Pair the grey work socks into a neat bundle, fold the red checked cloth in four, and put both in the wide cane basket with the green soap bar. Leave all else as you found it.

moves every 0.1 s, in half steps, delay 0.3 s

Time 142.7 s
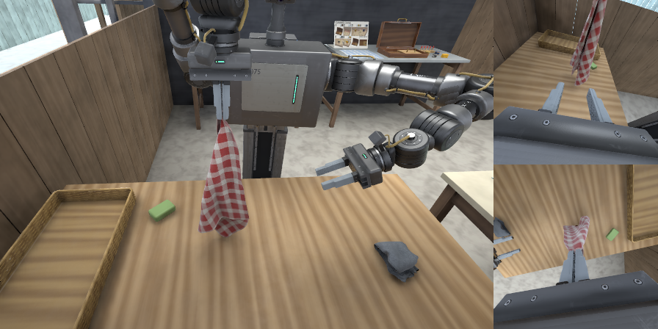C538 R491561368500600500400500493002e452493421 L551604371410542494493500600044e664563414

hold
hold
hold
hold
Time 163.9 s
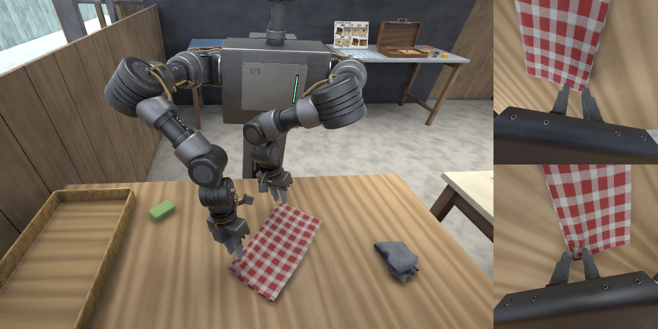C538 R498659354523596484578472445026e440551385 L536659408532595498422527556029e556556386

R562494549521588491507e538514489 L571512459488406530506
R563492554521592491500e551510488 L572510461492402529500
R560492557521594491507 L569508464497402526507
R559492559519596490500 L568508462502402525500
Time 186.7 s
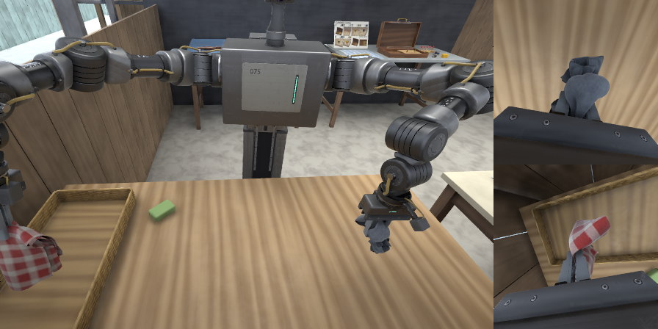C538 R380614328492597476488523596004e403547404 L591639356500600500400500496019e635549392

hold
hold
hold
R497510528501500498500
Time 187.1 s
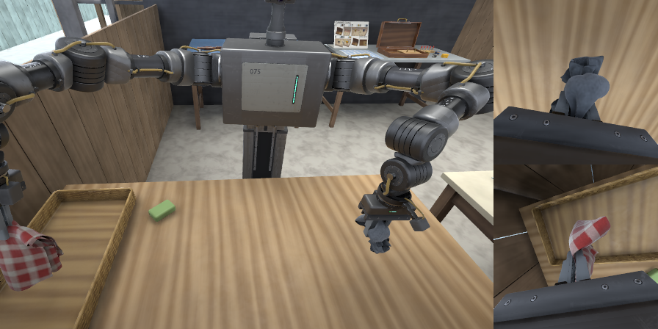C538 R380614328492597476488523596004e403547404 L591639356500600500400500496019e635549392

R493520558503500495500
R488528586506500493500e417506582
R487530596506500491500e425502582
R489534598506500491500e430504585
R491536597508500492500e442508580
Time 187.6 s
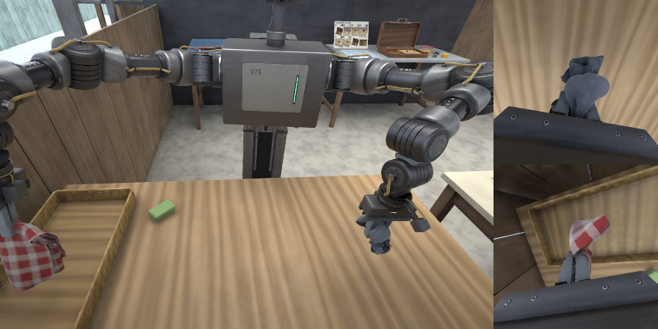C538 R378617337494597477489522597004e393548413 L591639356500600500400500496019e635549392

R493538591508500492500
R490542584508500492500
R491550568506500493500
R493560550505498497500
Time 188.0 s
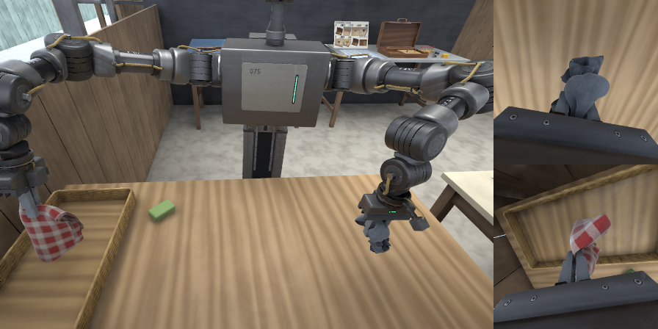C538 R376623354498598481489519598004e380550429 L591639356500600500400500496019e635549392

R499568520506500500500
R502568492506500500500
R504566468506500500500
R505562456506500502500
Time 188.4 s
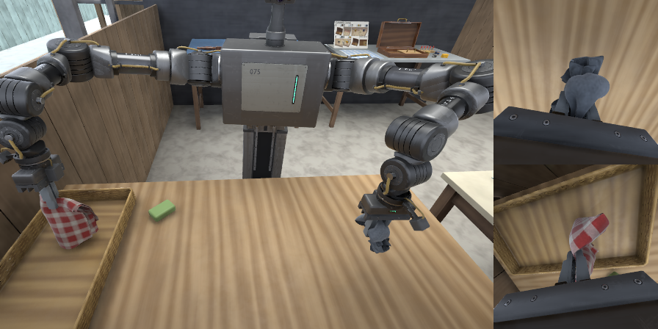C538 R375634367502599485489515598004e376556436 L591639356500600500400500496019e635549392

R505558448
R506558446502500501500
R505556448502500501500
R505554450
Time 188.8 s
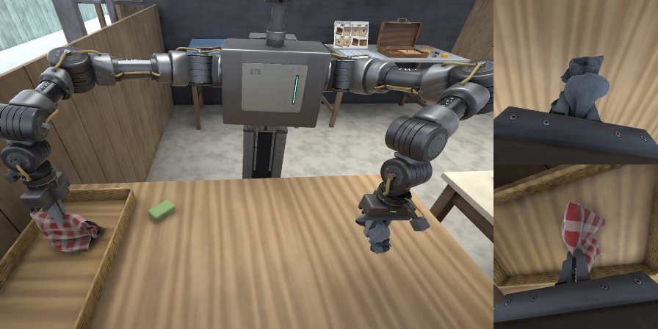C538 R376649359502599490489510599004e382561424 L591639356500600500400500496019e635549392

R506550454502500501500
R504548460502500501500
R504544468
R502538476501500502500
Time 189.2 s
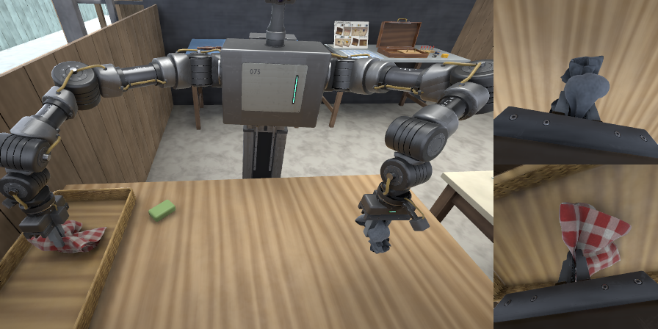C538 R377658350502600491489509599004e391568411 L591639356500600500400500496019e635549392

R502524486
hold
hold
hold
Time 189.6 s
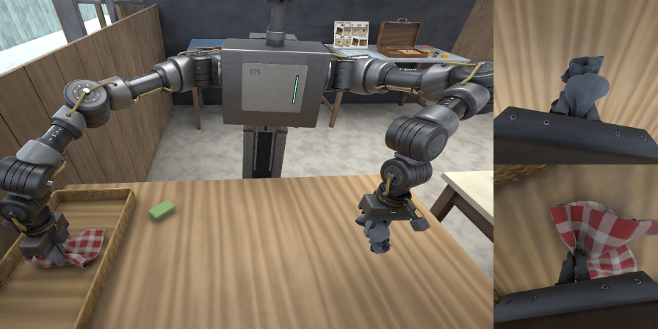C538 R377667344501600493489507599004e400576403 L591639356500600500400500496019e635549392

hold
hold
R498502499
hold
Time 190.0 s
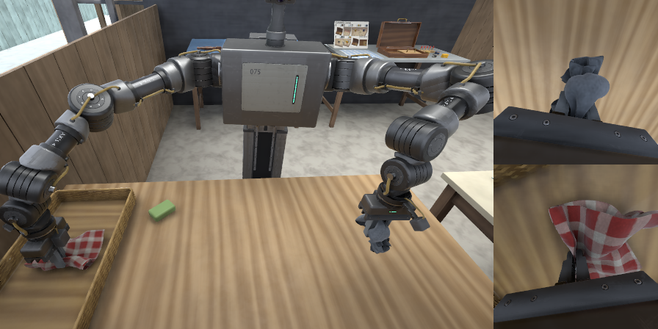C538 R377667344501600493489507599004e400576403 L591639356500600500400500496019e635549392

hold
hold
R505500487496502499500
R511500472490502497500
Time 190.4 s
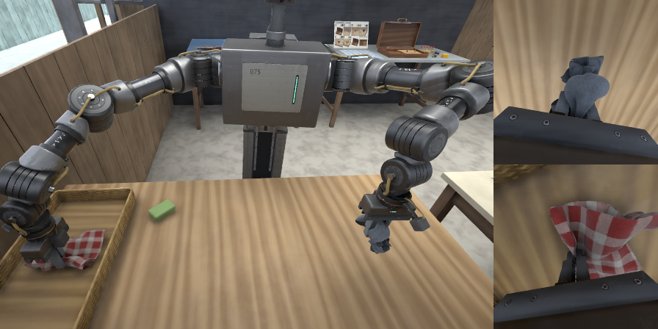C538 R377667344501600493489507599004e400576403 L591639356500600500400500496019e635549392

R516500461486500498500
R514500460486500498500
R514500460486500498500
R513500464488500499500
R510500476492500500500
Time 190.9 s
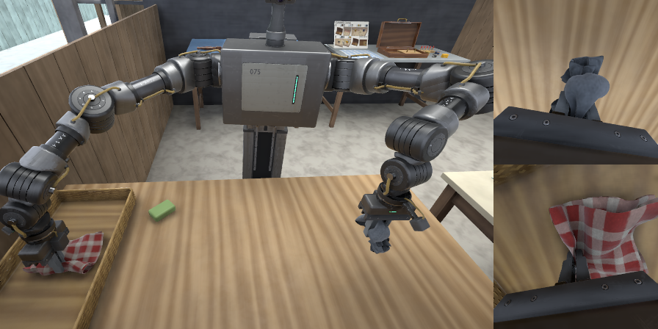C538 R379667338502599486489514598004e401577402 L591639356500600500400500496019e635549392

hold
hold
hold
hold
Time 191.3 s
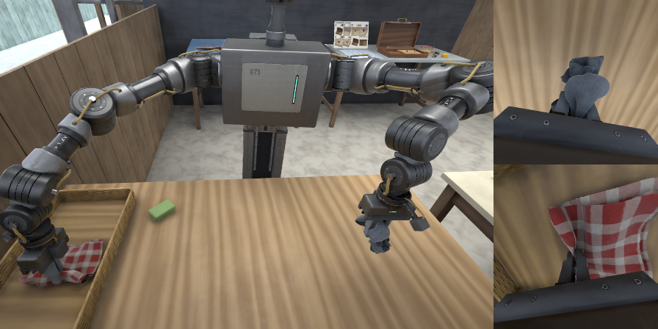C538 R382667332502598480489520597004e402578402 L591639356500600500400500496019e635549392

R500500500500500500522
hold
hold
hold
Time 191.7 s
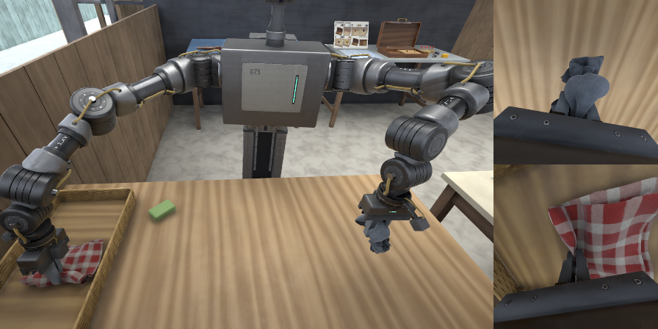C538 R382667332502598480489521597007e402578402 L591639356500600500400500496019e635549392

R501498490494500498500
R504498470486500498500
R503490455480500499500
R505478448478500498500
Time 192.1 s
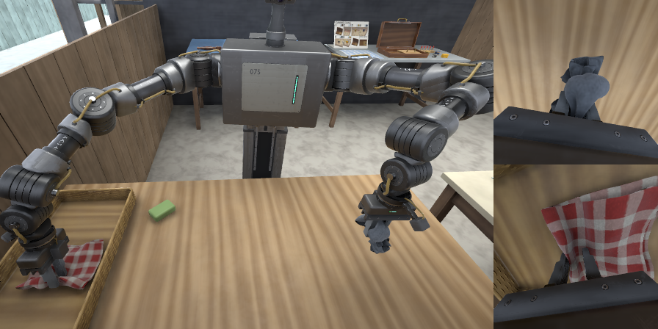C538 R382667332503598478489522597026e401578402 L591639356500600500400500496019e635549392

R502454468
R499428504500500500500
R495414542512500501500
R495412565520500501500
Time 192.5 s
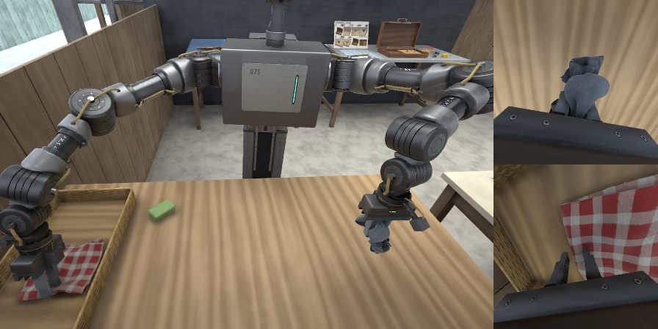C538 R383663323504594467490534594026e400577403 L591639356500600500400500496019e635549392

R494424571522500502500
R493438560520500501500
R496460540514500502500
R499480520
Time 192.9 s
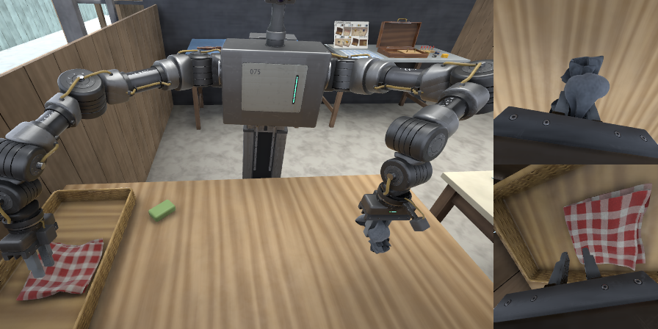C538 R381645335503597478489522597026e394564408 L591639356500600500400500496019e635549392

R500494508
hold
hold
hold
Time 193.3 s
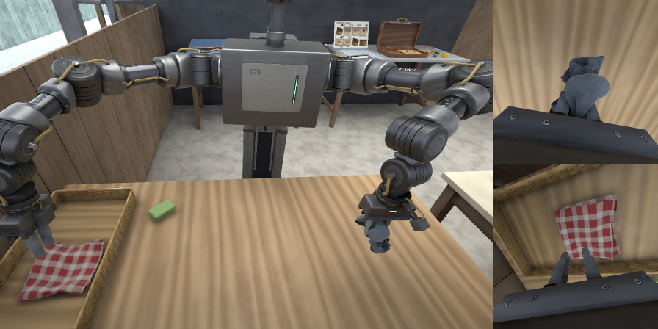C538 R381641338502598482489518598026e393560410 L591639356500600500400500496019e635549392

hold
hold
R502500501
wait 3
R523502529504492501506e479488524
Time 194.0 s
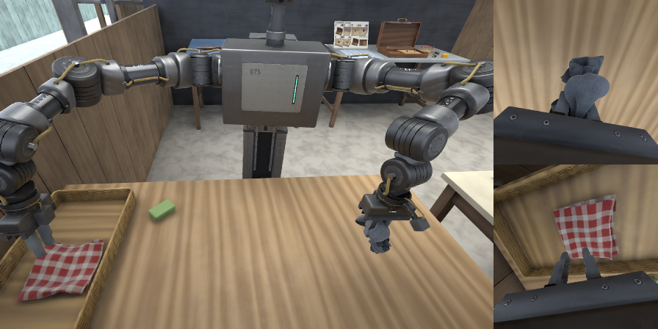C538 R381641338502598482489518598026e393560410 L591639356500600500400500496019e635549392

R547504558505482503514e458482549
R564504579505474505500
R568506586505470503508
R572506589507470504500
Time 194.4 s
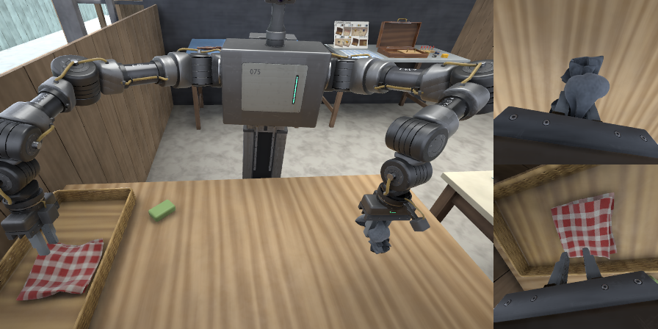C538 R385642343502599484484516597040e390558414 L591639356500600500400500496019e635549392

R574508588507470504508
R574508588507470504500
R574508590508470502507
R572508589510470503500e492494516
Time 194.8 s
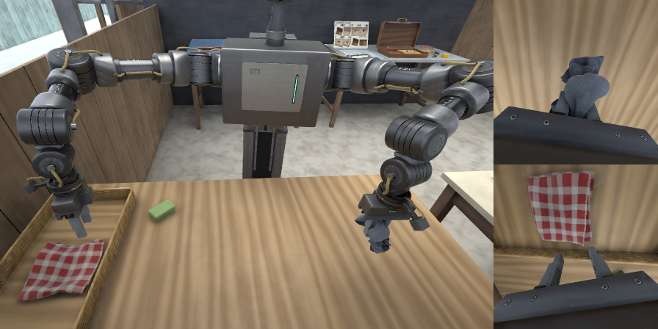C538 R399643360501599488464511593056e382558424 L591639356500600500400500496019e635549392

R572508587510470503508
R574508590510468503500
R574508590508470500507
R570514587508470500500
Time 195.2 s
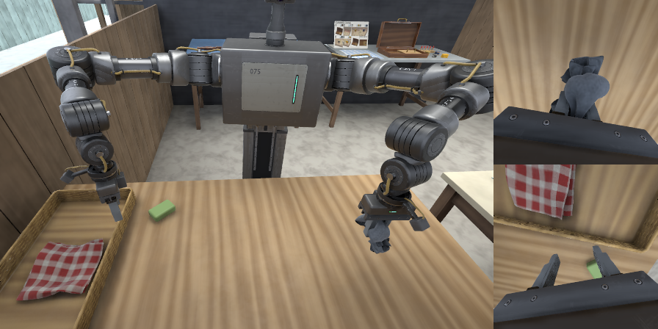C538 R413645378500600493446506584071e379557429 L591639356500600500400500496019e635549392

R564522579508474500500
R549542558506480500500
R530558535504488499500e512526476
R512566516e509528480
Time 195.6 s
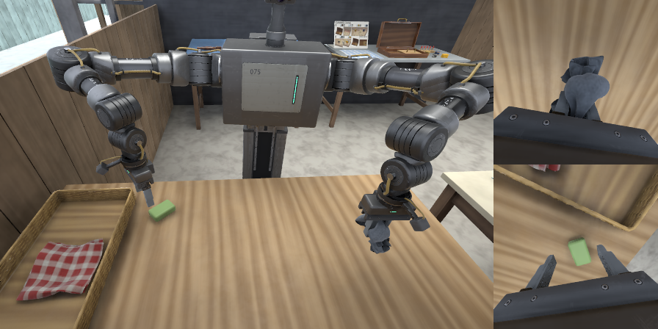C538 R427648395500600498430501571078e380558427 L591639356500600500400500496019e635549392

R503556505
R499536502
hold
hold
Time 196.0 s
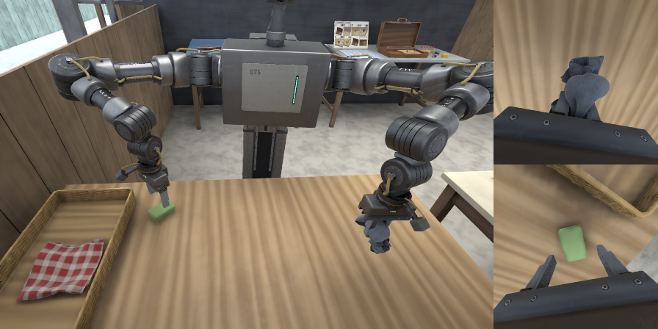C538 R431659399500600500426500568078e382564423 L591639356500600500400500496019e635549392

hold
hold
R507518498500498500500
R512538495
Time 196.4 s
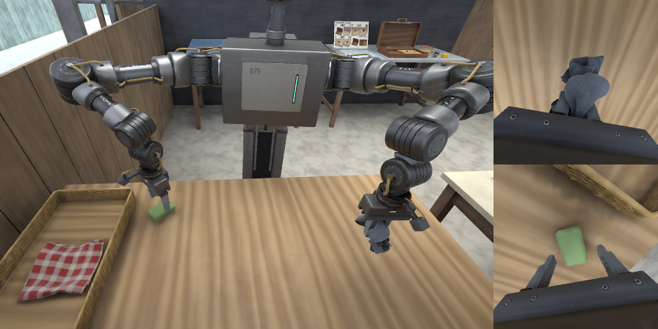C538 R431661399500600500426500568078e382565423 L591639356500600500400500496019e635549392

R511548497
R504544499
R500528500
R499512502
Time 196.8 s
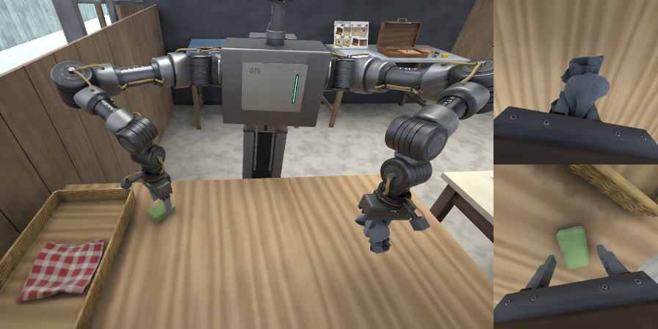C538 R433668399500600500426500567078e384568420 L591639356500600500400500496019e635549392

hold
R502498501500500500493
hold
hold
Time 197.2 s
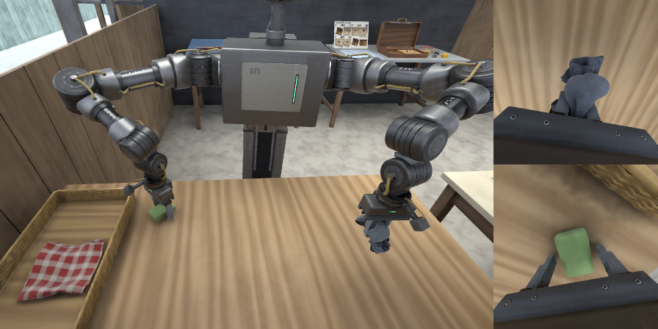C538 R433671399500600500426500567078e384571420 L591639356500600500400500496019e635549392

R499500502500500500493
hold
R500500500500500500493
hold
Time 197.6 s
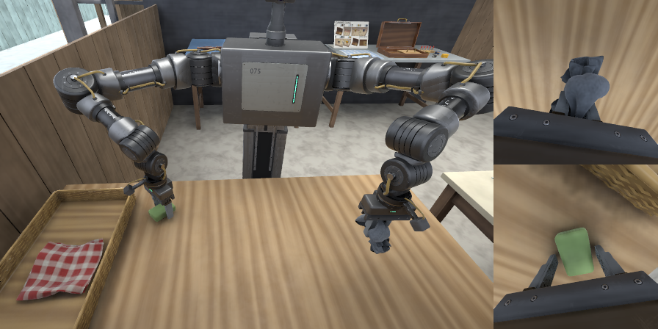C538 R433670399500600500426500567064e384571420 L591639356500600500400500496019e635549392

R500500500500500500493
hold
R499500502500500500493
hold
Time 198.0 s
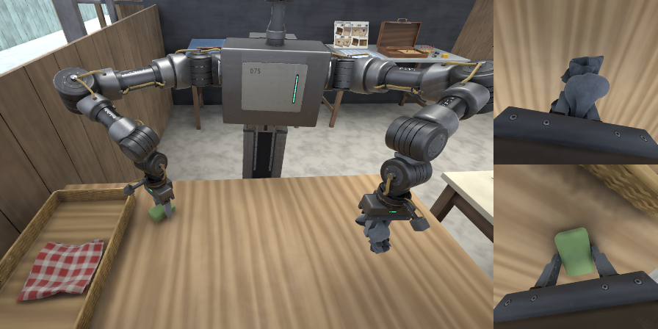C538 R433670399500600500426500567052e384571420 L591639356500600500400500496019e635549392

hold
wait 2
R500470500
R498438499
R488406497500496500500
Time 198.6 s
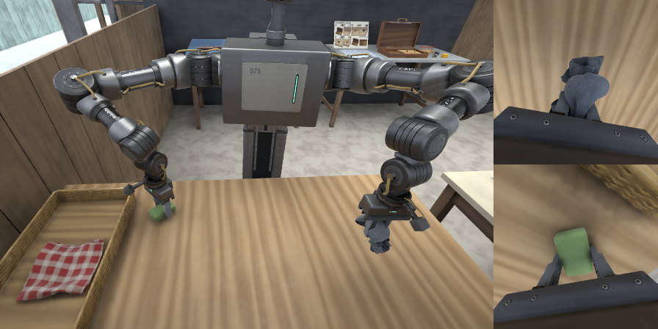C538 R433670399500600500426500567052e384571420 L591639356500600500400500496019e635549392

R471400499500490500500e477440541
R439420496500480500500
R406452496500472500500
R386482495500466500500
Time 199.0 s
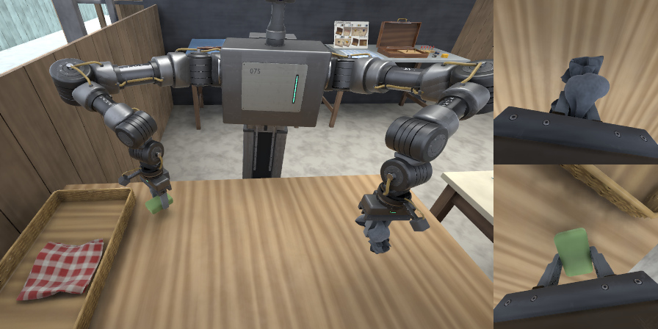C538 R430655399500600500424500565052e381562425 L591639356500600500400500496019e635549392

R380494493499462502500
R380498492499462502500
R380498492499462502500
R382498494499462502500
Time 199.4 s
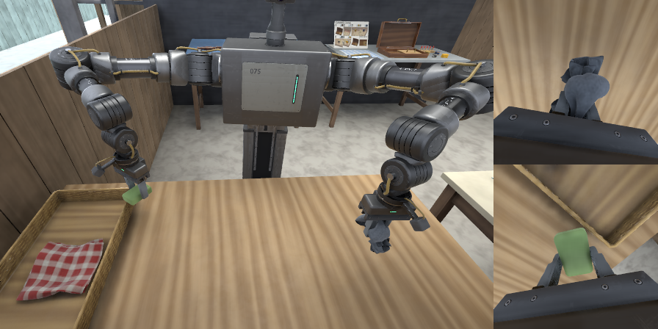C538 R410649398501600500412501547052e373561441 L591639356500600500400500496019e635549392

R380498493499462502500e488506538
R378500493499462502500e493500525
R380500492499462502500
R382504492499462502500
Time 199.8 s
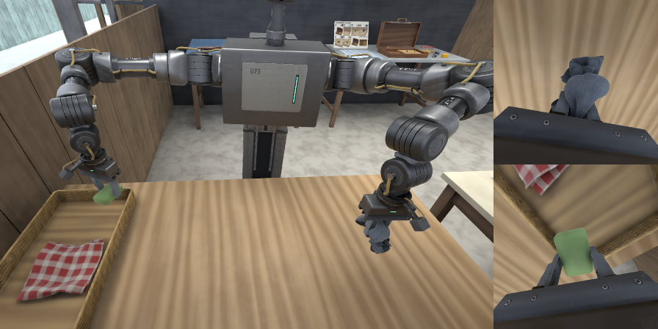C538 R386649396501600500403501523052e369564451 L591639356500600500400500496019e635549392

R389512492499464502500
R413536494499472502500
R443560496499482502500
R474574497
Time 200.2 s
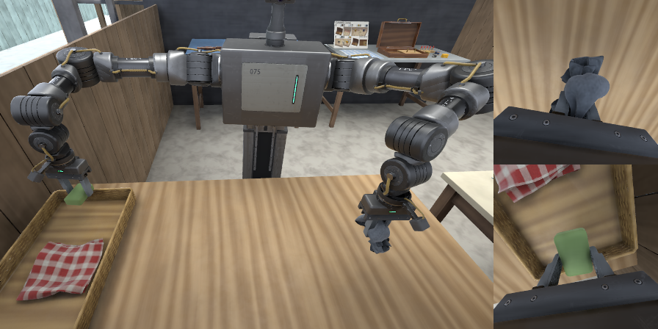C538 R364650395501600500400501498052e369564452 L591639356500600500400500496019e635549392

R490572497499496502500
R501558498
R501544498499500502515
R500524500
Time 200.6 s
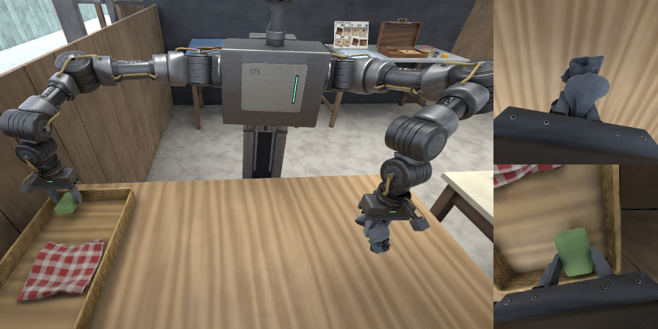C538 R356664394501600501401501489052e370568448 L591639356500600500400500496019e635549392

hold
hold
R502494501
R502472501
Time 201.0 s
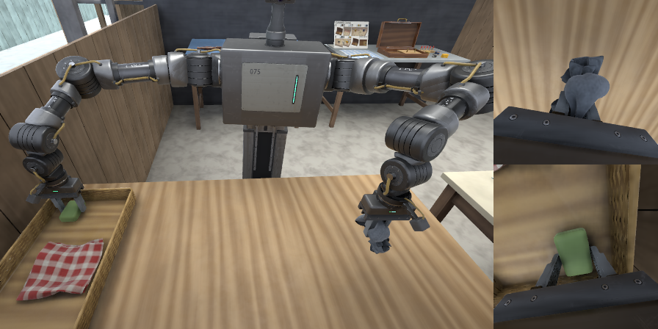C538 R356669394500600501401500489067e371570446 L591639356500600500400500496019e635549392

R500444500
R500418500
R500406500
R502412501
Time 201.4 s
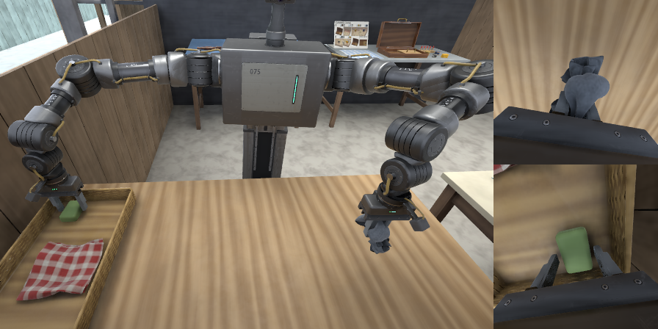C538 R356664394500600500401500489067e370568448 L591639356500600500400500496019e635549392

R506426500 L497500495500494500500
R538452496 L478502472500468500500
R574470493 L456506445500438500500e437494471
R601480491e502486499 L439510424500414500500e407500459
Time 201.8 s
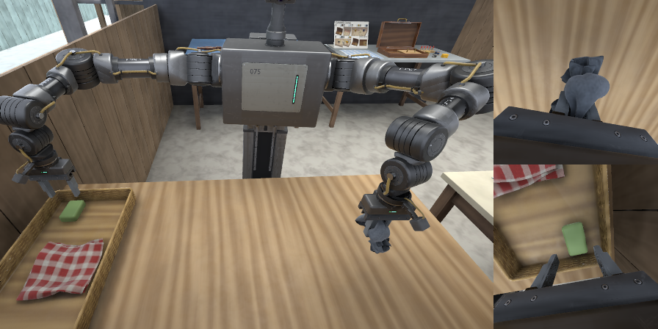C538 R356647394500600500401500489067e369564451 L591639356500600500400500495019e635549392

R610480491e505478489 L432508414500402500500
R614478490e507476481 L428510413500396500500
R616476491e511476472 L430510413498396499500e377528466
R616476491501500498500e516468463 L434510419498404499500e372528475
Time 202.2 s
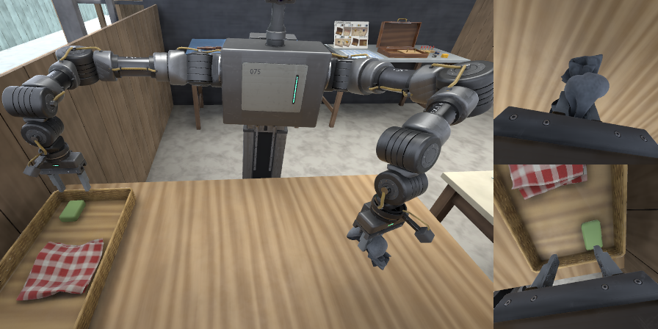C538 R373641393499600500401499489067e369561451 L581640343500600501416500446018e619550385

R616478491e520462456 L444506430498418499500
R616478491e524466448 L466504456498448499500
R618478491e532456442 L488504482
R620476492e539450436
